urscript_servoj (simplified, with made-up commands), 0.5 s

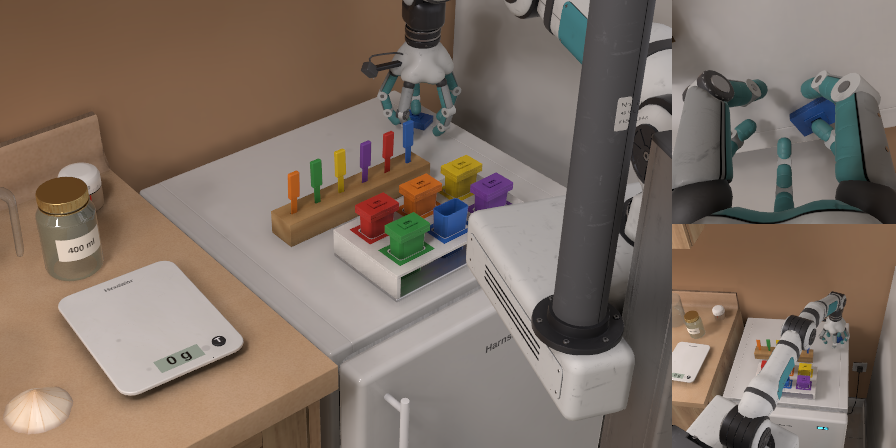R joints -4 75 44 0 61 50, 787 46 31, 0 0 -100, 69 -72 0, 66, tips 0 -41 146, 39 -12 147, 24 34 147, -24 33 146, -39 -13 147. Torso joints 769. Base. Camera -811 638 1001, 79 -22 -57, -27 -96 -1
servoj([-0.0631, 1.3035, 0.7629, -0.0029, 1.0690, 0.8675])
rq_move(148)
set_thumb([0.000, -0.041, 0.146])
set_index([0.039, -0.012, 0.147])
set_middle([0.024, 0.034, 0.147])
set_ring([-0.024, 0.033, 0.146])
set_little([-0.039, -0.013, 0.147])
set_torso([0.769])
set_base([0.000, 0.000, 0.0000])

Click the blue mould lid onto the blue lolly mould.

servoj([-0.0607, 1.2107, 0.9137, -0.0016, 1.0165, 0.8651])
rq_move(149)
set_index([0.040, -0.013, 0.147])
set_middle([0.024, 0.033, 0.147])
set_little([-0.039, -0.012, 0.147])
